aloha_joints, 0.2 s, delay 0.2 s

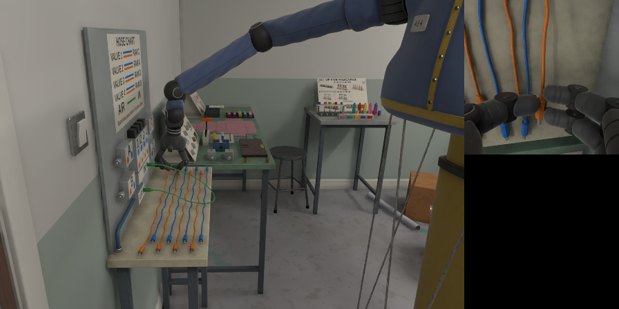R joints 72 59 -102 69 -58 -13 117, 782 -736 37, 9 -20 -98, 95 -27 14, 4, tips 0 -14 159, 15 11 160, -15 13 161. Torso joints 915. Base. Camera 870 772 606, -22 -92 -32, -97 23 1
[1.250, 1.036, -1.778, 1.209, -1.007, -0.222, 2.047, 0.02, 0.000, -0.014, 0.159, 0.015, 0.011, 0.160, -0.015, 0.013, 0.161, 0.915, 0.000, 0.000, 0.000]

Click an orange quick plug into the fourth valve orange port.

[1.260, 1.044, -1.782, 1.231, -1.014, -0.229, 2.023, 0.00, 0.000, -0.005, 0.154, 0.015, 0.004, 0.157, -0.015, 0.004, 0.157, 0.915, 0.000, 0.000, 0.000]
